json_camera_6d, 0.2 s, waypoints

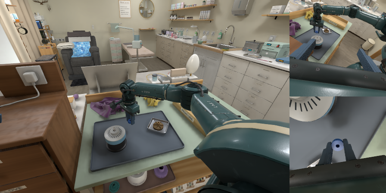R -79 134 712, 1 86 51, -69 -37 63, 28. L -300 69 241, 76 2 64, 61 32 -73, 110. Base. Camera 1355, 0 -86 -51
{"right": {"position": [-0.079, 0.134, 0.712], "rotation": [-0.727, 0.356, -0.587, -0.686, -0.369, 0.627], "gripper": 0.028}, "left": {"position": [-0.300, 0.069, 0.241], "rotation": [0.216, -0.948, -0.232, 0.608, 0.317, -0.728], "gripper": 0.110}, "base": [0.000, 0.000, 0.000]}

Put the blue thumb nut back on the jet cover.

{"right": {"position": [-0.088, 0.125, 0.691], "rotation": [-0.605, 0.409, -0.683, -0.796, -0.302, 0.524], "gripper": 0.000}, "left": {"position": [-0.300, 0.069, 0.241], "rotation": [0.216, -0.948, -0.232, 0.608, 0.317, -0.728], "gripper": 0.110}, "base": [0.000, 0.000, 0.000]}
